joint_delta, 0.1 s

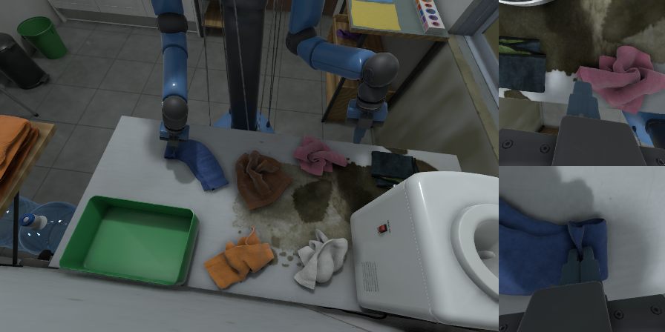R joints -15 -5 90 -15 -86 6, 397 -191 779, 5 -26 -96, 17 -95 26, 5. L joints 35 -4 121 -2 -102 -46, 375 432 953, 18 17 -97, -15 -97 -20, 0. Torso joints 763. Base. Camera 823 145 1540, -45 -5 -89, -14 99 2

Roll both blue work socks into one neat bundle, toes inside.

R498499505501496501525 B500500500
